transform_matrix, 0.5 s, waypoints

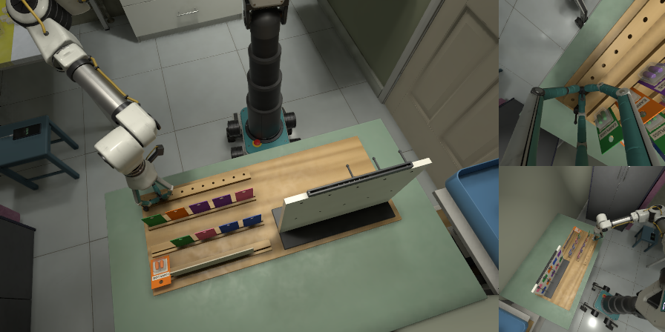R 489 -410 36, 0 0 -100, 95 31 0, 10, tips 0 -11 199, 10 6 199, -10 6 199. Base. Camera 851 -149 889, -44 3 -90, 13 99 -4
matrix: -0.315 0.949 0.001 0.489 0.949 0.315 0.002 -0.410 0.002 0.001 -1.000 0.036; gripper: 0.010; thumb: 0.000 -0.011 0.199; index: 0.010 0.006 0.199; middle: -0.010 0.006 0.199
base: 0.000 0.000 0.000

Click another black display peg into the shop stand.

matrix: -0.306 0.950 0.055 0.489 0.952 0.306 0.013 -0.408 -0.005 0.056 -0.998 0.067; gripper: 0.000; thumb: 0.000 -0.002 0.196; index: -0.003 -0.002 0.194; middle: 0.003 -0.002 0.194
